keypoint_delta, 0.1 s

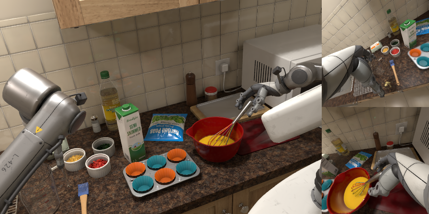R 259 582 955, -68 69 -25, -22 14 97, 63, tips 12 11 134, 26 90 135, 7 91 135, -11 44 71. L -302 424 581, 0 100 0, 50 0 -86, 104, tips 9 10 133, 25 -112 135, 7 -113 135, -11 -113 131. Base. Camera 735, -5 49 87, 99 10 0

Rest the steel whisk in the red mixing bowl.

R513487505502499496500501504t500500500i500501500m500500500r501500500 L500500500 B500500500
